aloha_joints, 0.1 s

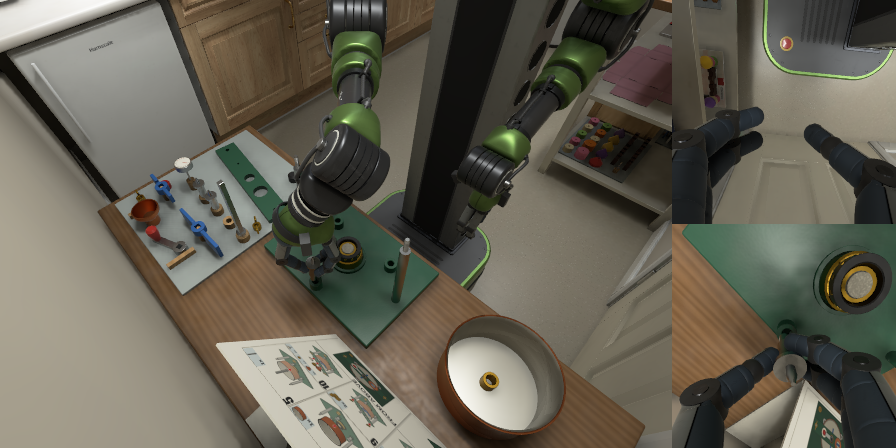R joints -42 28 67 -39 -85 -102, 551 112 890, 1 0 -100, -81 58 0, 4, tips 0 -11 144, 12 9 146, -12 11 146. L joints 0 -33 103 0 -110 0, 151 221 728, 0 0 -100, -100 0 0, 34, tips 0 26 146, 12 -25 147, -12 -25 147. Torso joints 695. Base. Camera 725 387 1429, -39 -46 -80, -72 70 -4
[0.005, -0.568, 1.801, 0.001, -1.927, -0.003, 0.27, 0.000, 0.026, 0.146, 0.012, -0.025, 0.147, -0.012, -0.025, 0.147, -0.737, 0.488, 1.163, -0.684, -1.488, -1.780, 0.03, 0.000, -0.011, 0.144, 0.012, 0.009, 0.146, -0.012, 0.011, 0.146, 0.695, 0.000, 0.000, 0.000]

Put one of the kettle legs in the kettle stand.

[0.005, -0.568, 1.801, 0.001, -1.928, -0.003, 0.27, 0.000, 0.026, 0.146, 0.012, -0.025, 0.147, -0.012, -0.025, 0.147, -0.737, 0.488, 1.163, -0.684, -1.487, -1.780, 0.00, 0.000, 0.000, 0.139, 0.012, 0.001, 0.142, -0.012, -0.001, 0.141, 0.695, 0.000, 0.000, 0.000]
